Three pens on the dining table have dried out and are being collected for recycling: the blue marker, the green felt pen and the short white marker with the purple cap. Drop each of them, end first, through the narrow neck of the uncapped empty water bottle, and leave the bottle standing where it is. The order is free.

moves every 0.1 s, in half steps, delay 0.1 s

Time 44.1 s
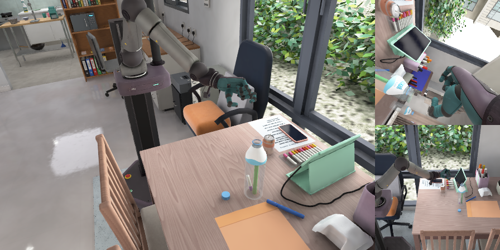C532 R545609452523533408597499524028t516517606i516577607m506543574r490541566l478539560e447532518

hold
hold
hold
hold
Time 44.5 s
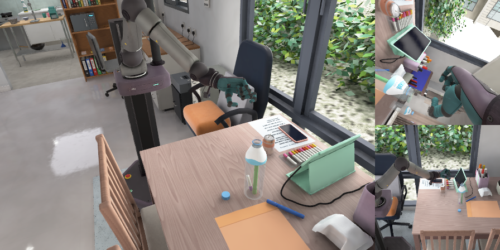C532 R545609452523533408597499524028t516517606i516577607m506543574r490541566l478539560e447532518

hold
hold
hold
hold
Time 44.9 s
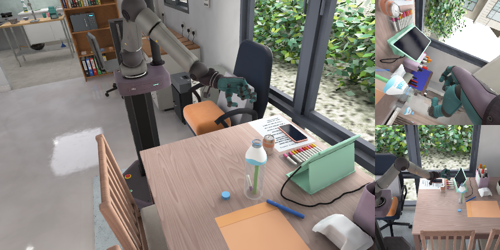C532 R545609452523533408597499524028t516517606i516577607m506543574r490541566l478539560e447532518

hold
hold
hold
hold
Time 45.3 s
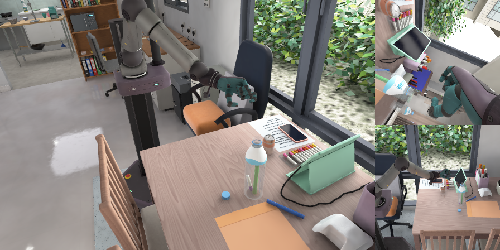C532 R545609452523533408597499524028t516517606i516577607m506543574r490541566l478539560e447532518

hold
hold
hold
hold
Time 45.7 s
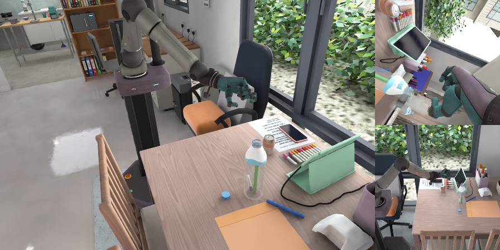C532 R545609452523533408597499524028t516517606i516577607m506543574r490541566l478539560e447532518

hold
hold
hold
hold
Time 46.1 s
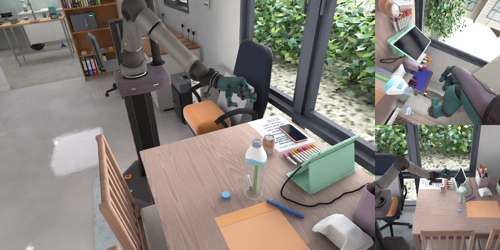C532 R545609452523533408597499524028t516517606i516577607m506543574r490541566l478539560e447532518

hold
hold
hold
hold
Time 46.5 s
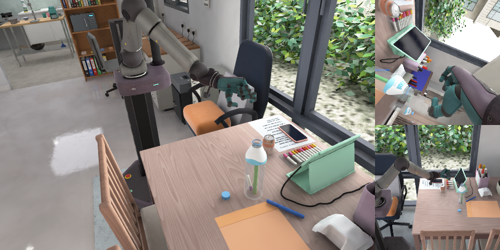C532 R545609452523533408597499524028t516517606i516577607m506543574r490541566l478539560e447532518

hold
hold
hold
hold
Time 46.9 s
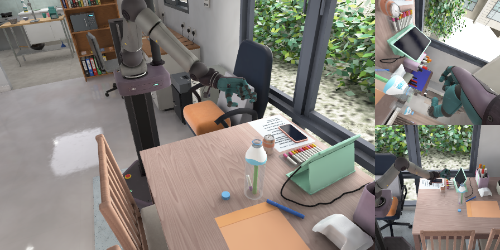C532 R545609452523533408597499524028t516517606i516577607m506543574r490541566l478539560e447532518

hold
hold
hold
hold
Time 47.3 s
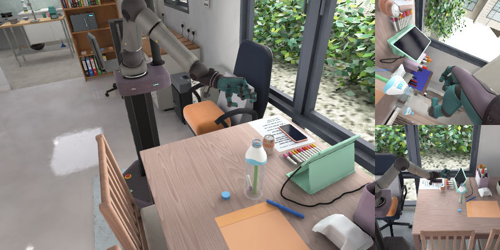C532 R545609452523533408597499524028t516517606i516577607m506543574r490541566l478539560e447532518

hold
hold
hold
hold
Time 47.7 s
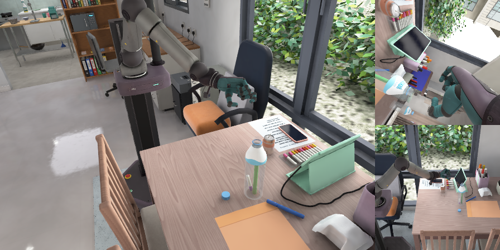C532 R545609452523533408597499524028t516517606i516577607m506543574r490541566l478539560e447532518

hold
Ri500501501
Rt516508504i499511505m500500508r500499501
Rt540527501i501529509m498513535r499501520l501499507
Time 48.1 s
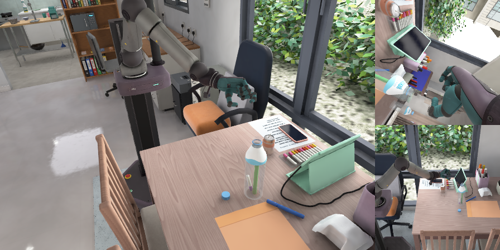C532 R545609452523533408597499524028t520518607i516580609m506543576r490540567l478539560e447532518

Rt550547489i506551498m497559550r495531550l496510532
Rt536561474i507552485m498602523r492584543l486548543
Rt505561467i508533483m500590496r493601509l480578521
Rt488543474i506514489m502549480r497568486l484568497
